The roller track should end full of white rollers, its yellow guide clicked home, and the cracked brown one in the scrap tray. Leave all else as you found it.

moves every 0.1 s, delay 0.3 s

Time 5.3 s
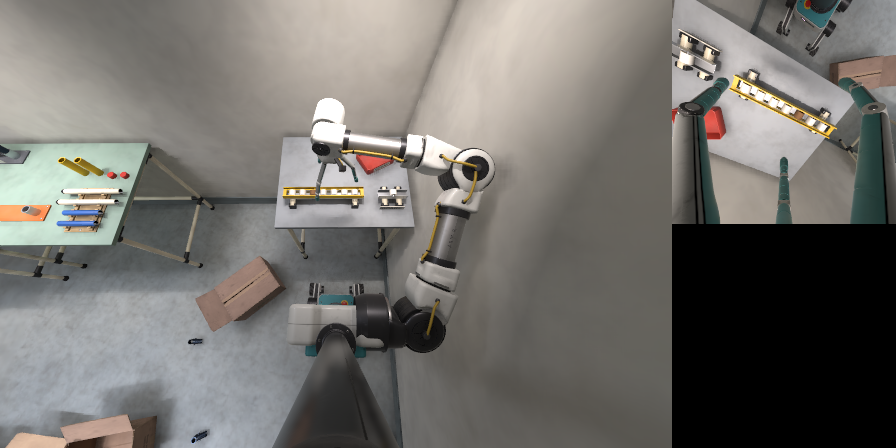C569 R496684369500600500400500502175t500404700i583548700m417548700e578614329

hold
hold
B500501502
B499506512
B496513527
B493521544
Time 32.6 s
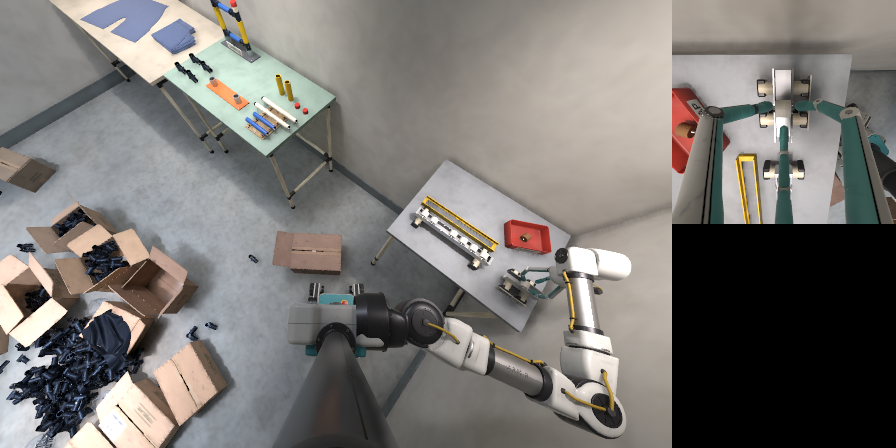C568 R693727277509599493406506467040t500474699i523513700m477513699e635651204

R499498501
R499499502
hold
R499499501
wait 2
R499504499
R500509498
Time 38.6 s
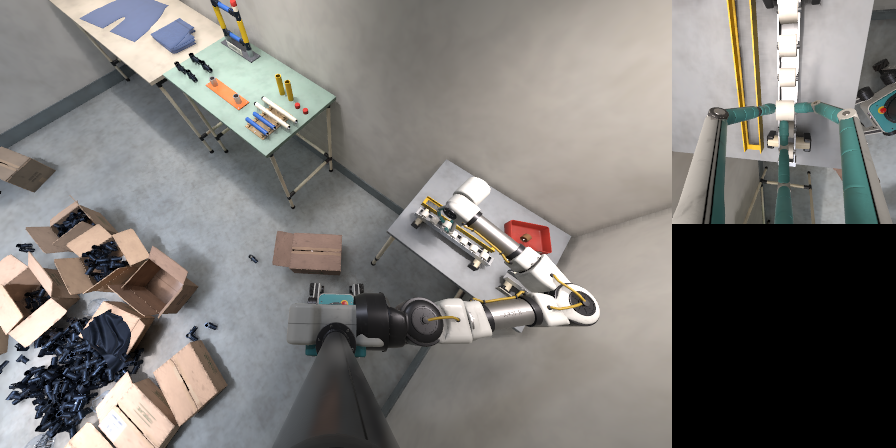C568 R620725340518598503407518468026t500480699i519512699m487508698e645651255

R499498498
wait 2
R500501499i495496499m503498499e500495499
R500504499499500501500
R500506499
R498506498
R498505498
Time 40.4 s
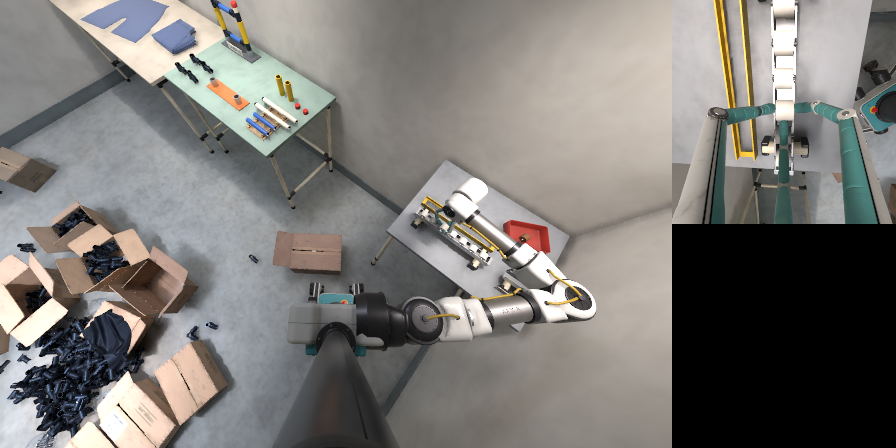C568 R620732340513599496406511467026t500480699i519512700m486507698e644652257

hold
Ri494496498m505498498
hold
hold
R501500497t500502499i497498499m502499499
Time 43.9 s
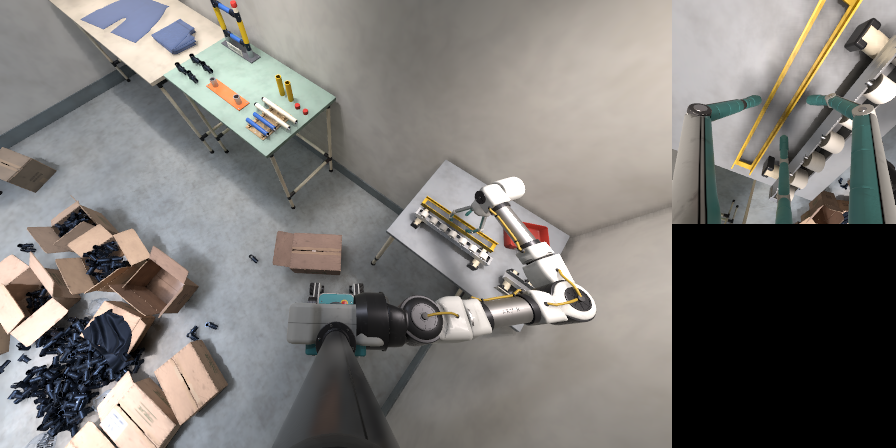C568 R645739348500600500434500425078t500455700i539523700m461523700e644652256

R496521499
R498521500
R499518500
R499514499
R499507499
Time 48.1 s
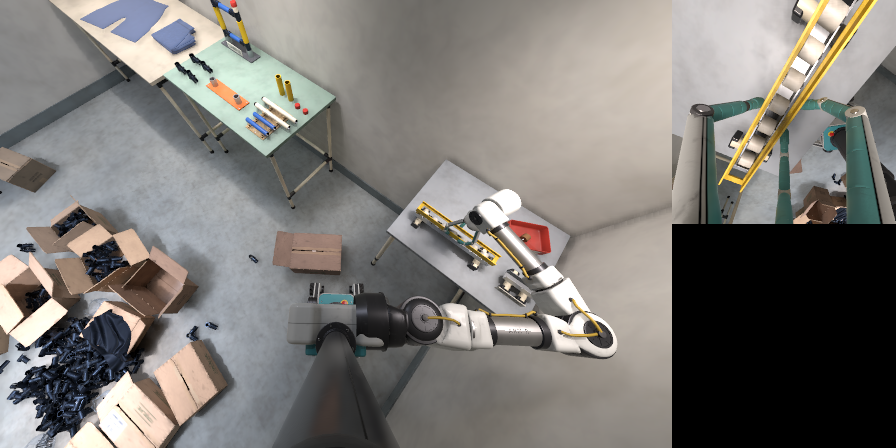C568 R629728329500600500434501424055t500460699i527517699m474516698e645649238

R499507497500499501500
R499507498501499501500
R499507498
R499507499i494486497m501488498
R499507499
R499507500
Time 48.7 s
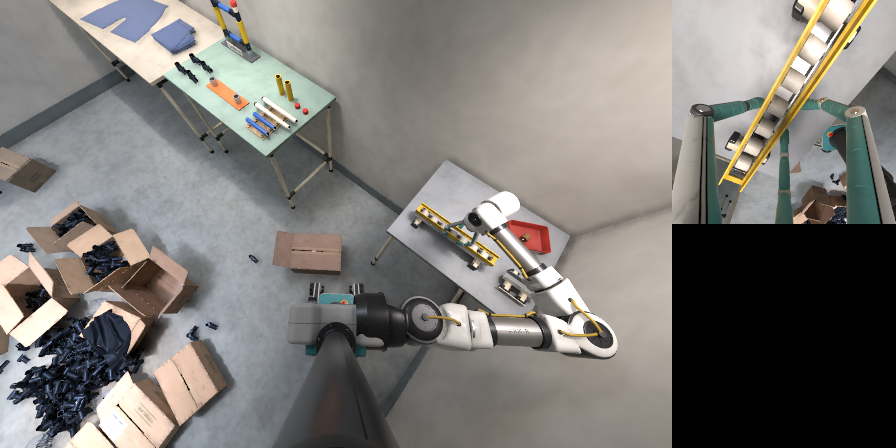C568 R629731329499600501436500424055t500460699i527517699m474516698e645649238

hold
R499501499
hold
hold
R499500499t500509499i497493499m501494499
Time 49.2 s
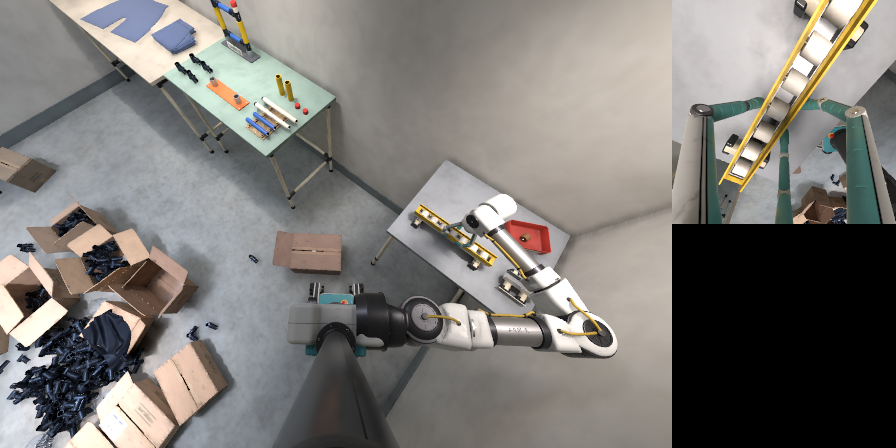C568 R629734329499600501436500423055t500460699i527517698m474516698e645649238

Rt500500501i500500501m500500501
Rt500499500i501500500m499500500
Rt500499500i502500500m498500500
Rt500499500i502500500m497500500
Rt500498500i503501500m497501500
Rt500494499i510504500m490505500
Rt500496500i510504501m489505501
Rt500499501i506503501m493503501
Rt500503500
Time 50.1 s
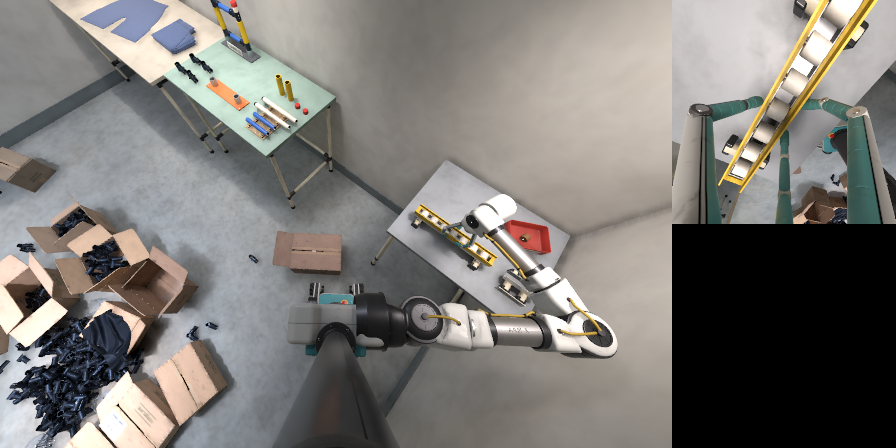C568 R629735329499600501436500423061t500457699i529518699m471518698e645649238

Rt500503500
hold
hold
R498493500499501499500
R498486500
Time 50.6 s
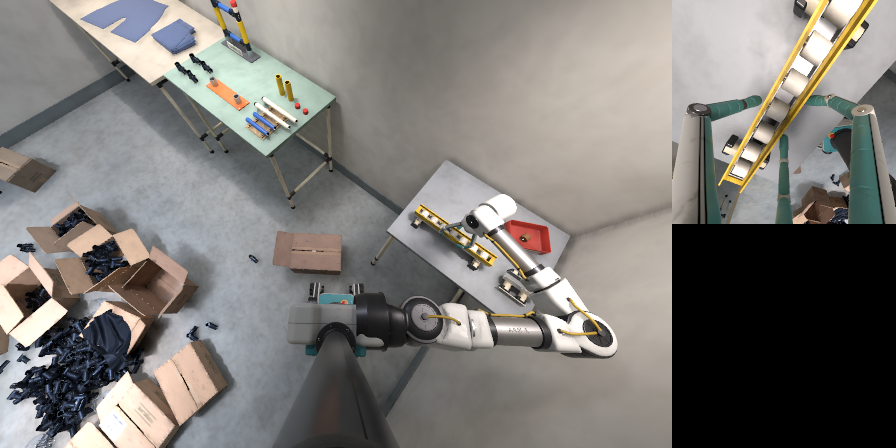C568 R629735329499600501436500423076t500456699i538522700m462522699e645649238

R498481500
R499480500500501500500
R500483500
R501489501t500503500i498498500m502499500
Rt500505500i493495500m507496500
R500498501t500505500i496497500m504498500
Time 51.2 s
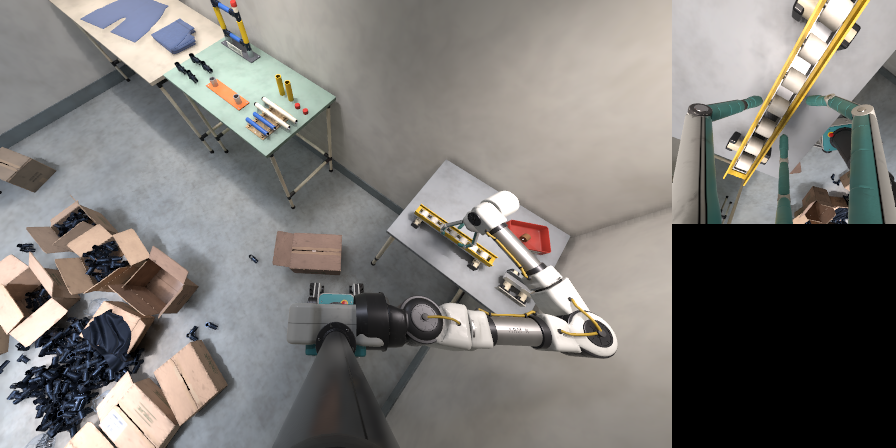C568 R629730329500600500435500424075t500456699i538522700m462522699e645649238

R499500500t500505500i495498500m504498500
Rt500505500i496498500m504498500
Rt500505499i492496499m508496499
Rt500518496i477487494m523487494
Rt500503499i496498499m504498499
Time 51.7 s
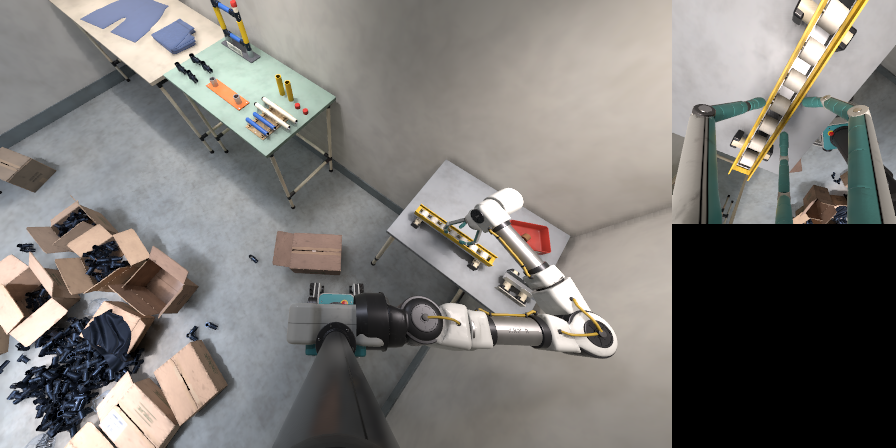C568 R629727330500600500434500425063t500462700i533519700m467519699e645649239

Rt500494502i508504502m492504502
hold
hold
R499501499
R499505499
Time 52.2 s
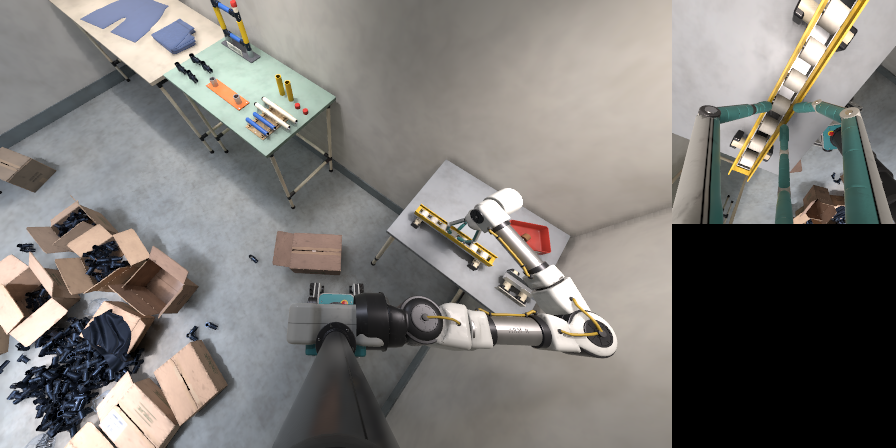C568 R629728330500600500434500424044t500470699i523514698m476514698e645649239

R499509499
R498511499
R498513499
R499516499m500500501
Ri500501501
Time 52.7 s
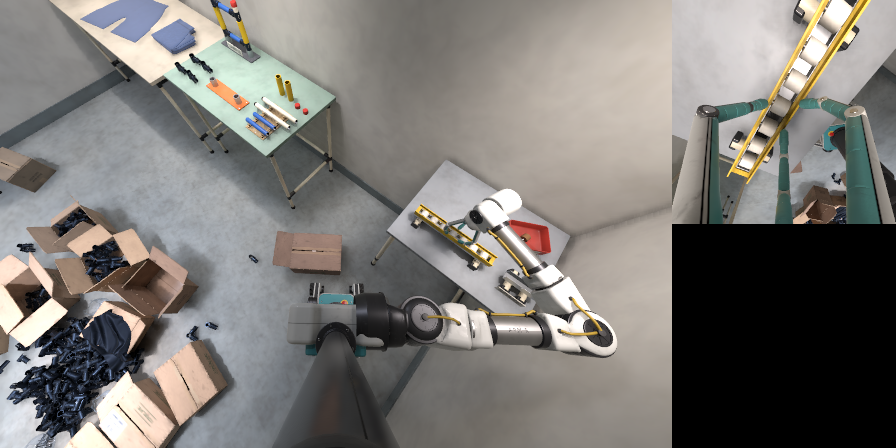C568 R629729330500600500434500424055t500466700i529517699m470517699e645649239

Rm499501502
R500509499t500501499i499502502
R500503499i499502503m498501503
R500497499i499502503m498502503
R499492499t500504500i496500501m503498501
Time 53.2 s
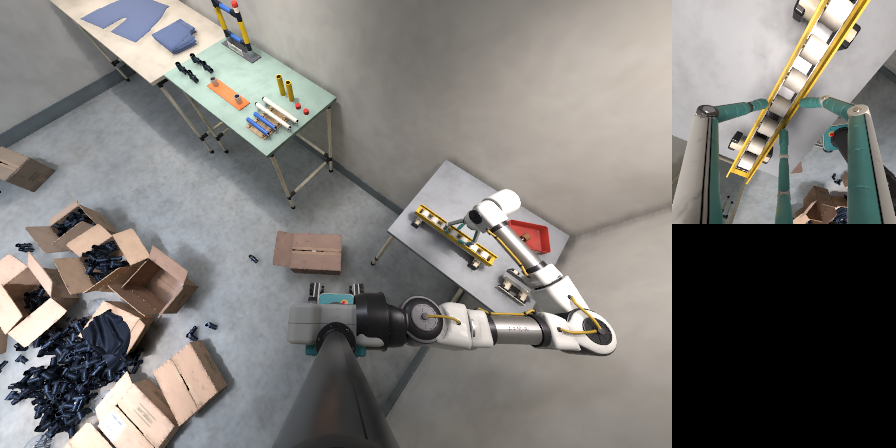C568 R631730331500600500434500424055t500466700i530516698m472516698e647649241

R499491499t500499501i500501501m500501501
R498491499t500496501i503502500m497502500
R496494498t500490500i509504500m492505500
R496496497t500490499i509505499m491505499
R497499497t500494500
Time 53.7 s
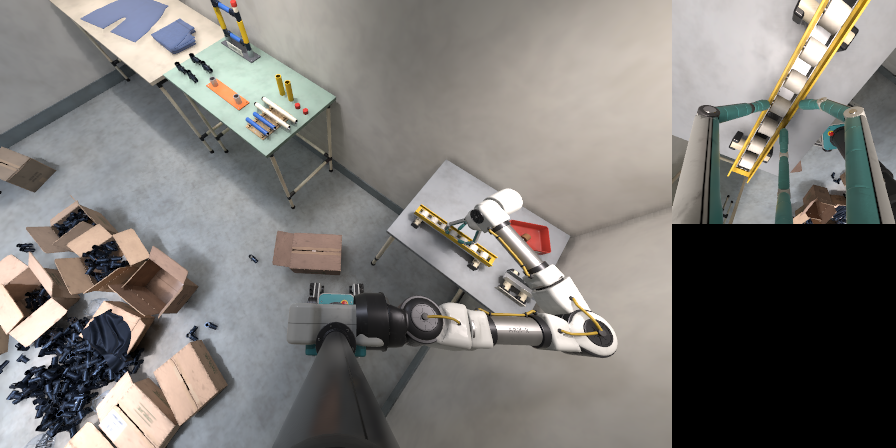C568 R630728330500600500434500424051t500468699i527517700m472516700e645649239

R498501498
R498506499i501500500
R499509499
R499513499
R499513498
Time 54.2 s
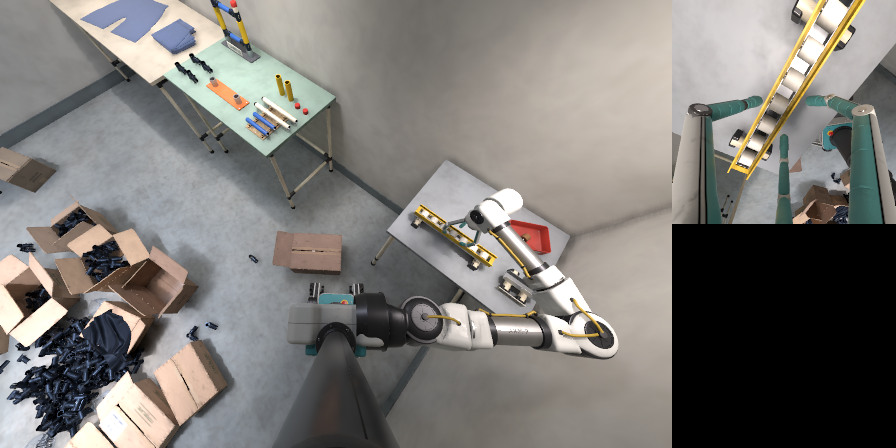C568 R629727329500600500435500424075t500456700i538522699m462522699e645648238

R498511499
R499507499
hold
R499501499
hold
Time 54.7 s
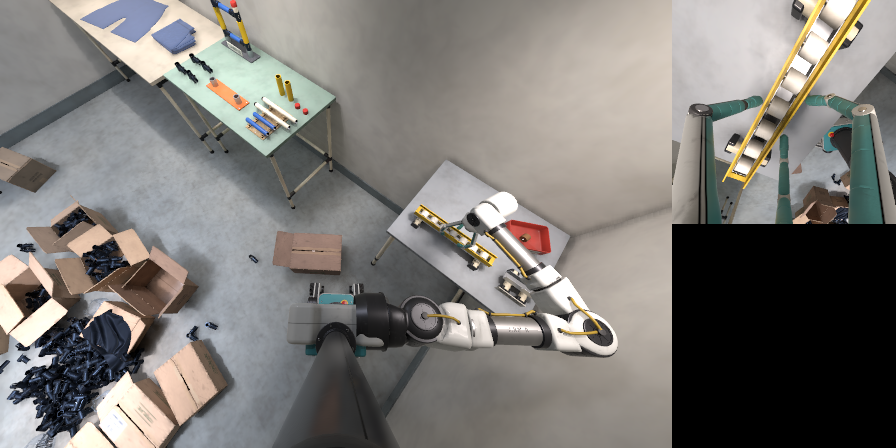C568 R629733329500600500434500424075t500456700i538522699m462522699e645649239

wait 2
Rt500506500i495497500m505497500
Rt500511500i490495500m510494500
Rt500504500i495497500m505497500
Rt500507498i493496498m507496498
Rt500512497i488492497m512492497
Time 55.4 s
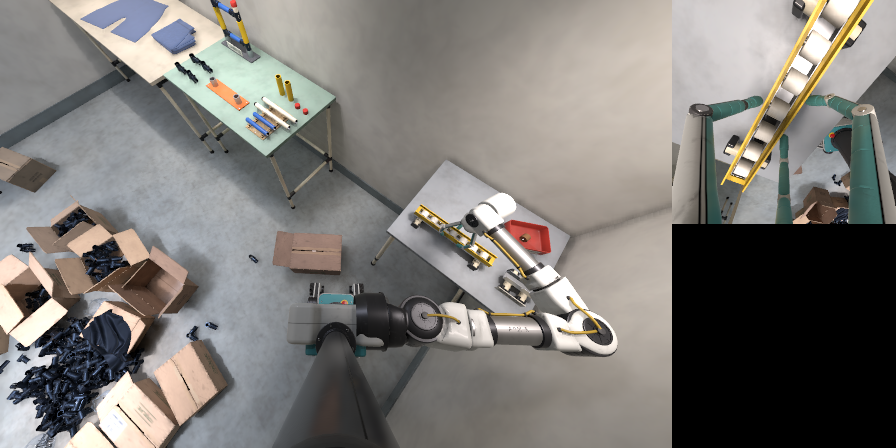C568 R629734329500600500434500424072t500458700i537521699m463522699e645649239

Rt500514497i487491497m513491497
Rt500518496i488490497m512490497
Rt500518497i490489498m510489498
Rt500517497
Ri492488497m508488497
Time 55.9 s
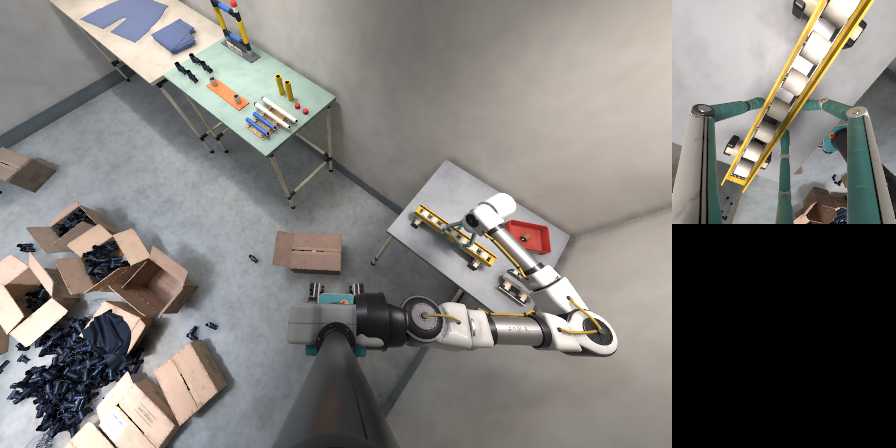C568 R629734329500600500434500424056t500461699i527518698m473518698e645649239

hold
hold
R498497499i493487497m507488497
R499496499
R499495499
R499495499
Ri494487498m506487498
hold
Ri487491497m513491497
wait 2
R498497499t500513498i493492498m507493498
R498499499t500504499i498497499m502497499
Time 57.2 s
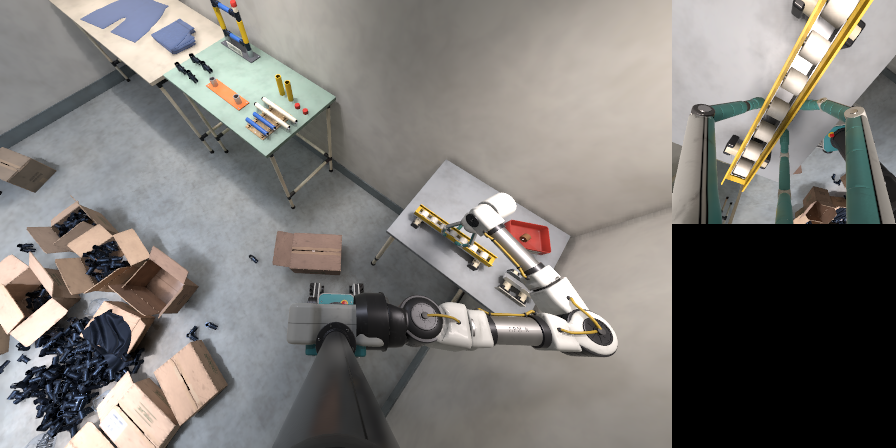C568 R628734329500600500435500424055t500461699i526517699m473517699e644648239

Rt500499500i502500500m498500500
Rt500499500i502500500m497500500
Rt500499500i502501500m497501500
Rt500498500i503501500m497501500
Rt500495500i508503500m492503500
Rt500492500i513505500m488505500
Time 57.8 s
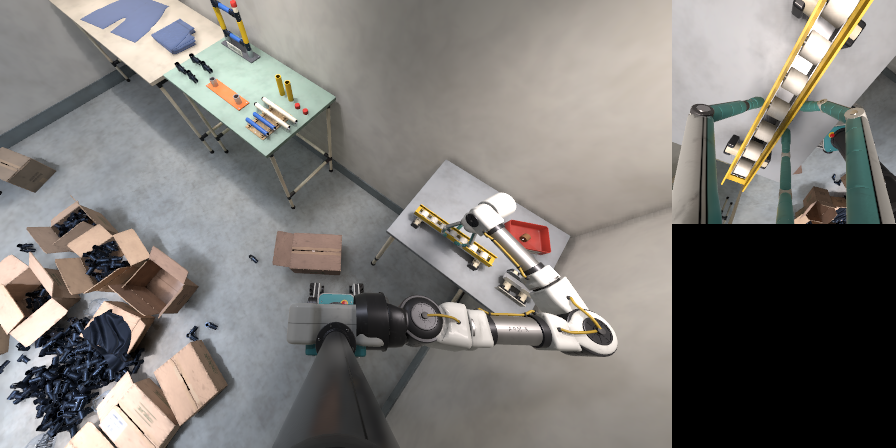C568 R628734329500600500434500424056t500459699i525519699m475519699e645649239

Rt500495500i510504501m490504501
Rt500499500i506502501m494501501
Rt500502500i502500500
hold
hold
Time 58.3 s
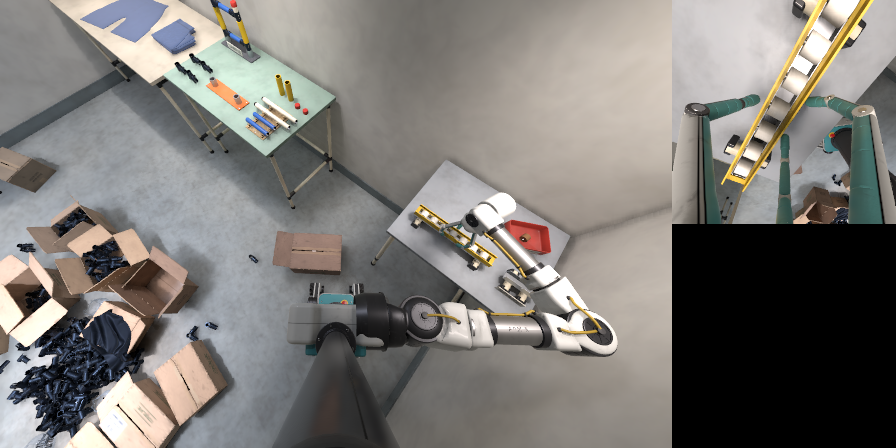C568 R628734329500600500434500424079t500452699i538524699m462524699e645649239

hold
R499490499t500495500i505502500m495503500
R499480499t500490500i509505500m491505500
R498464499
R496454498
R489446497
R481445495
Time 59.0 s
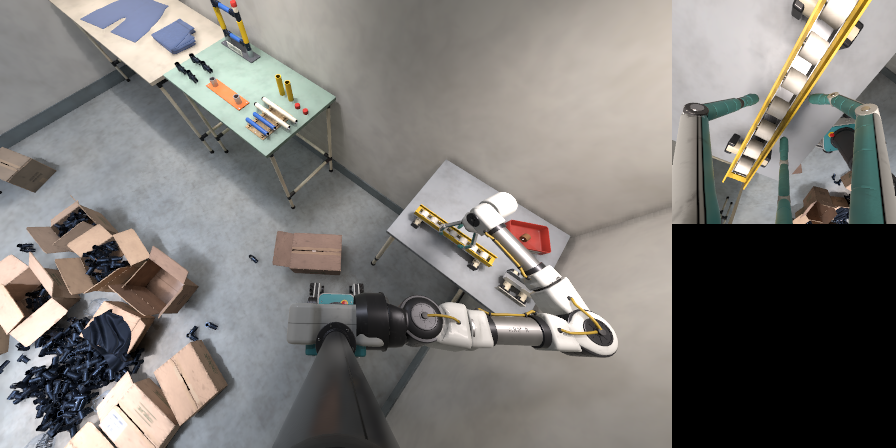C568 R628731329500600500434500424091t500448699i545526699m455526700e645648239

R474448494
R472455493
R475466494
R481476495
R488486497
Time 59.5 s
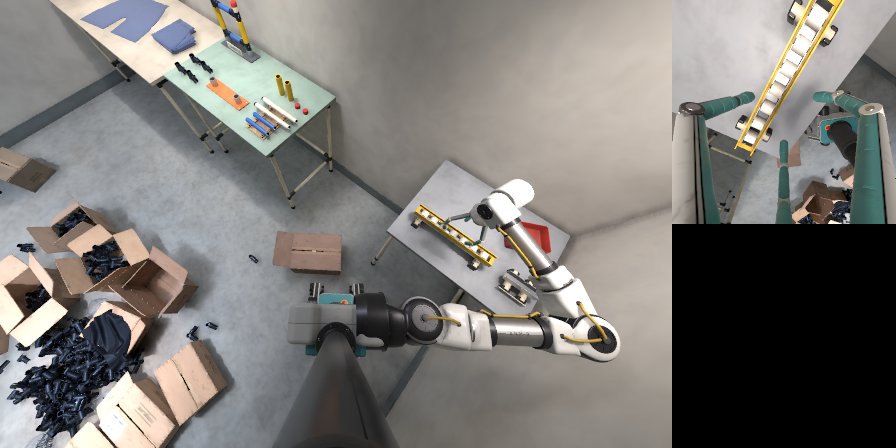C568 R624710328500600501434501425100t500444699i548528699m451528700e645647239

hold
hold
hold
hold
hold
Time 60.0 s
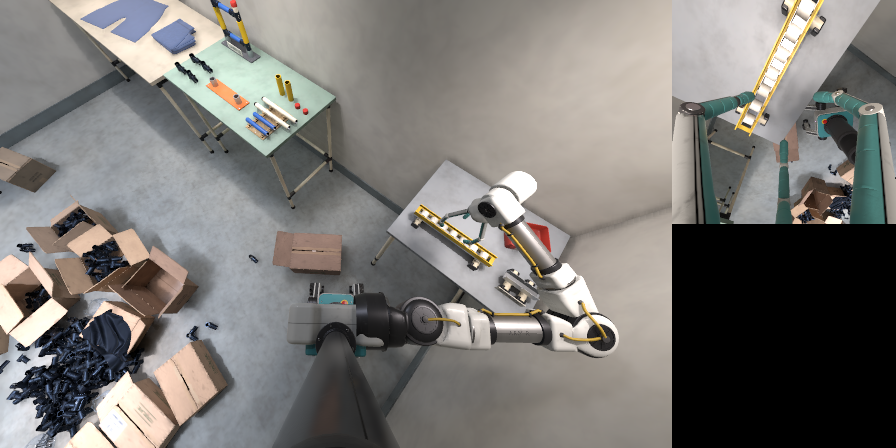C568 R616700326500600500434500424100t500444699i548528699m451528700e645647241

hold
hold
hold
hold
hold
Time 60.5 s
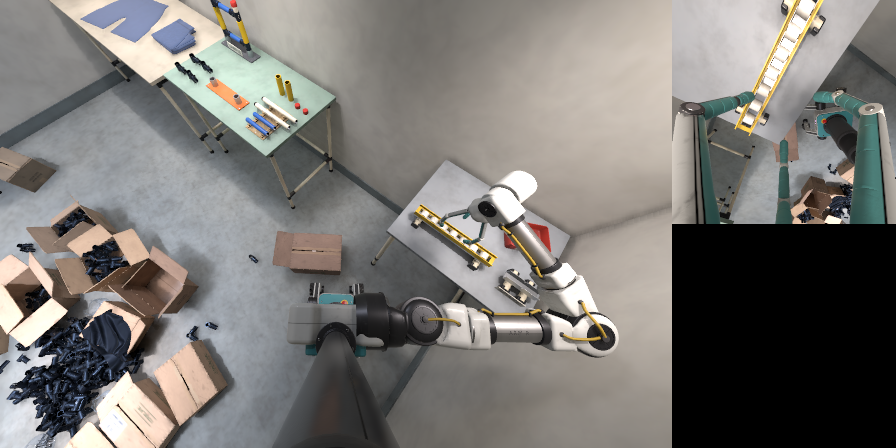C568 R616700326500600500434500424100t500444699i548528699m451528700e645647241

hold
hold
hold
hold
hold
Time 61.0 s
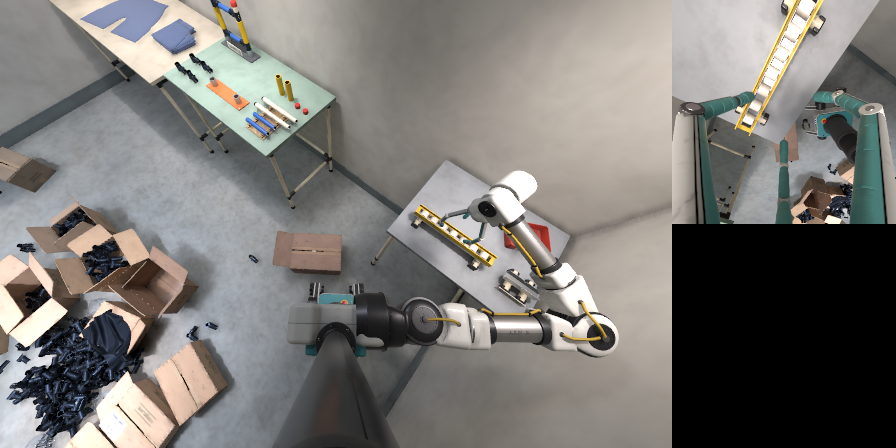C568 R616700326500600500434500424100t500444699i548528699m451528700e645647241

done
